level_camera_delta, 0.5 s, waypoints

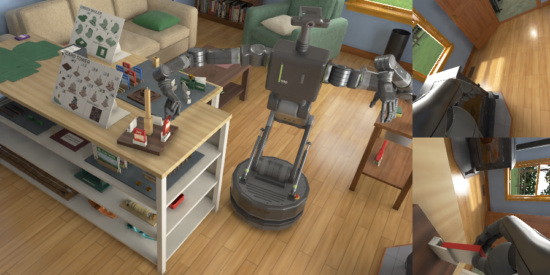R -111 1043 1518, -28 74 -61, 94 7 -34, 7, tips 15 36 125, 24 59 125, 7 59 126, -10 43 56, -22 42 51. L 836 889 1428, 0 100 0, -11 0 99, 96, tips 15 12 123, 21 -106 124, 4 -106 125, -13 -107 122, -28 -104 102. Base. Camera 1183, 4 60 80, 100 -7 0

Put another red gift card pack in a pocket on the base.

R500510504501500500493t502513496i499494498m499493497r500500500l501499501 L500500500 B500500500
